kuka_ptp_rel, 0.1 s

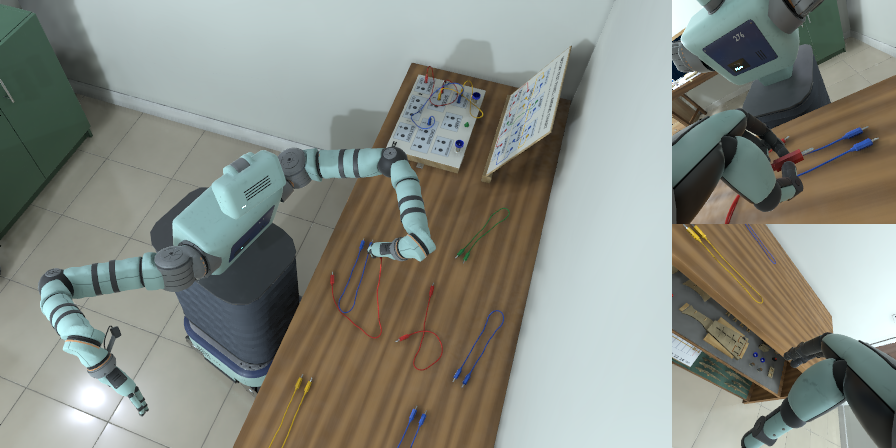R joints -62 56 99 122 132 -89 15, 244 -551 191, -1 -15 -99, 100 -1 -1, 81, tips 13 -10 103, 18 89 104, 3 90 105. L joints 112 60 -84 84 -92 136 38, 483 187 128, -15 23 -96, 85 53 0, 1, tips 15 -29 90, 15 -47 92, 5 -38 52. Torso joints 119. Base. Camera 951 -627 1621, -35 45 -82, 80 60 -1

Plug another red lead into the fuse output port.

L: PTP_REL {A1 -0.96, A2 3.10, A3 1.03, A4 -2.80, A5 0.85, A6 -1.33, A7 -1.04}
L: GRIP(0.0)
